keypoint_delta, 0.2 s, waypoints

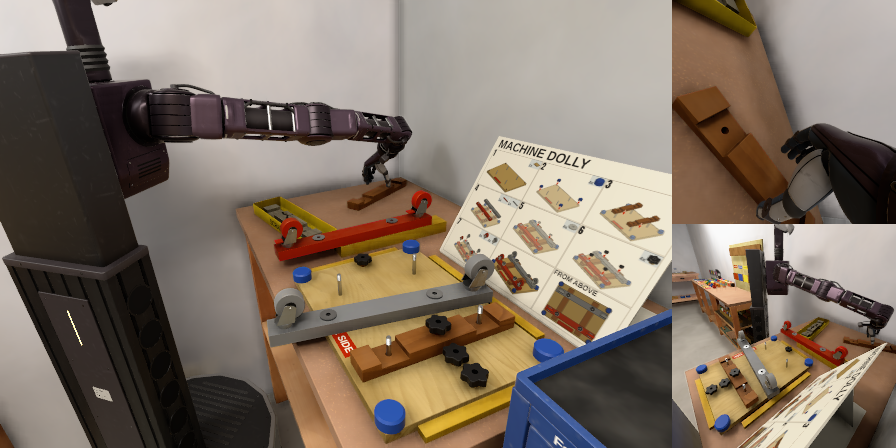R 107 387 1170, 18 96 20, -77 1 64, 62, tips 13 2 105, 18 77 105, 4 77 105, -10 77 102, -24 79 90. Base. Camera 435, -3 41 91, 100 7 0

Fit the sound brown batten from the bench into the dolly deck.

R500504498495500502502500497t500500500i500500500m500500500r500500500l500500500 B500500500
